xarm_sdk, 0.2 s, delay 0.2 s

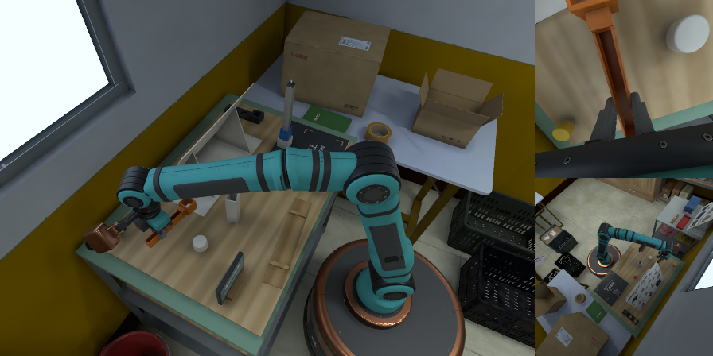R 771 305 86, 0 -1 -100, -98 18 0, 21. Base. Camera 297 618 959, 25 -58 -78, -90 -43 4
arm.set_servo_cartesian([771.5, 304.5, 86.1, -179.9, -0.3, -100.4])
arm.set_gripper_position(161)
base.move(0.0, 0.0, 0.0)

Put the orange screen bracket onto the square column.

arm.set_servo_cartesian([733.4, 271.0, 156.4, -180.0, -1.6, -120.9])
arm.set_gripper_position(0)
base.move(0.2, 0.2, 0.0)
